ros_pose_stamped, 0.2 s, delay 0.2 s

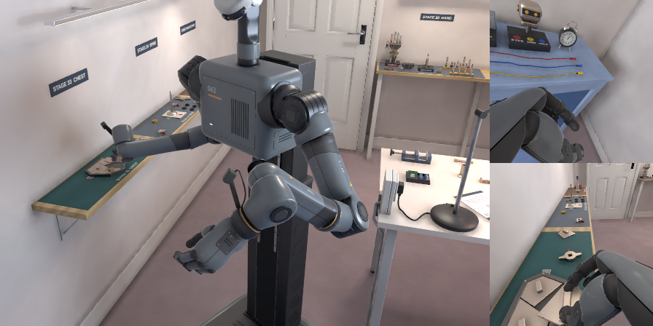R 151 -650 66, 27 -55 -79, -95 -29 -12, 9, tips 16 30 123, 25 66 125, 6 45 63, -14 43 56. L 517 284 306, 3 -82 -57, -90 -27 34, 8, tips 16 -29 123, 25 -63 125, 6 -44 75, -13 -40 67. Base. Camera 959 888 887, -63 -63 -46, -70 71 1
right_pose: {position: {x: 0.1515, y: -0.6497, z: 0.0663}, orientation: {x: 0.748, y: -0.579, z: 0.291, w: 0.143}}
right_gripper: {position: 0.0088}
right_thumb: {thumb_x: 0.0159, thumb_y: 0.0300, thumb_z: 0.1235}
right_index: {index_x: 0.0252, index_y: 0.0660, index_z: 0.1248}
right_middle: {middle_x: 0.0056, middle_y: 0.0446, middle_z: 0.0635}
right_ring: {ring_x: -0.0135, ring_y: 0.0427, ring_z: 0.0565}
left_pose: {position: {x: 0.5172, y: 0.2840, z: 0.3063}, orientation: {x: 0.754, y: -0.466, z: 0.259, w: 0.383}}
left_gripper: {position: 0.0082}
left_thumb: {thumb_x: 0.0163, thumb_y: -0.0290, thumb_z: 0.1234}
left_index: {index_x: 0.0250, index_y: -0.0635, index_z: 0.1247}
left_middle: {middle_x: 0.0056, middle_y: -0.0440, middle_z: 0.0748}
left_ring: {ring_x: -0.0131, ring_y: -0.0400, ring_z: 0.0666}
base: {forward: 0.0000, left: 0.0000, turn_left: 0.000}

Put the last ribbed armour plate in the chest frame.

right_pose: {position: {x: 0.1448, y: -0.6759, z: 0.0434}, orientation: {x: 0.712, y: -0.623, z: 0.282, w: 0.159}}
right_gripper: {position: 0.0000}
right_thumb: {thumb_x: 0.0191, thumb_y: 0.0438, thumb_z: 0.1196}
right_index: {index_x: 0.0243, index_y: 0.0527, index_z: 0.1208}
right_middle: {middle_x: 0.0056, middle_y: 0.0446, middle_z: 0.0634}
right_ring: {ring_x: -0.0134, ring_y: 0.0429, ring_z: 0.0571}
left_pose: {position: {x: 0.5171, y: 0.2841, z: 0.3064}, orientation: {x: 0.754, y: -0.466, z: 0.259, w: 0.383}}
left_thumb: {thumb_x: 0.0165, thumb_y: -0.0296, thumb_z: 0.1234}
left_index: {index_x: 0.0249, index_y: -0.0634, index_z: 0.1247}
left_middle: {middle_x: 0.0056, middle_y: -0.0440, middle_z: 0.0749}
left_ring: {ring_x: -0.0132, ring_y: -0.0400, ring_z: 0.0667}
